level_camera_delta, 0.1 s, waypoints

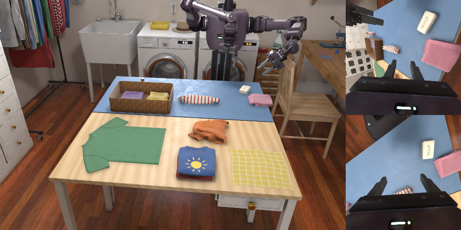R 352 672 1778, 0 100 0, 86 0 -52, 93. L 536 657 1621, -70 70 10, 70 71 -9, 38. Base. Camera 870, 0 51 86, 100 0 0

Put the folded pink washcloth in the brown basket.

R499500501 L499500501499500499500 B500543499
